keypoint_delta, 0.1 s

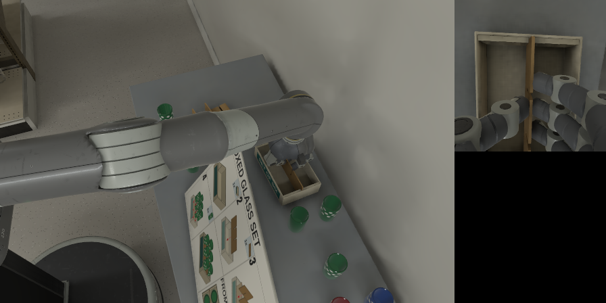R 151 900 550, 3 98 20, 93 -10 36, 0, tips 0 -11 175, 30 9 177, 0 9 178, -30 9 177. Camera 964, -1 84 54, 100 2 0

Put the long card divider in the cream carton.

R500501500496501498504500502t500498500i500502500m500502500r500502500
